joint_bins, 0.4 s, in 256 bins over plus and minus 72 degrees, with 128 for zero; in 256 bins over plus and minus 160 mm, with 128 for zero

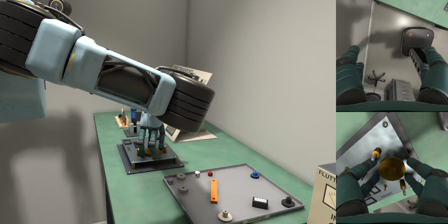R joints 65 27 -81 103 -112 92 35, 416 -49 46, 0 1 -100, -78 -63 0, 52, tips 19 -34 131, 19 34 131, -19 34 131, -19 -34 131. L joints 118 103 -88 133 -73 115 -56, 281 382 273, 0 0 -100, 0 -100 0, 112, tips 19 66 131, 19 -66 131, -19 -66 131, -19 66 131. Torso joints 684. Base. Camera 11 -693 373, 57 78 -26, 81 -58 2

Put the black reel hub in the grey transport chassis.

129 128 129 129 129 130 128 119 128 128 128 128 128 128 128 128 128 128 128 128 128 128 128 128 128 128 128 255 128 128 128 128 128 128 128 128 128 128 128 128 128 128 128 128
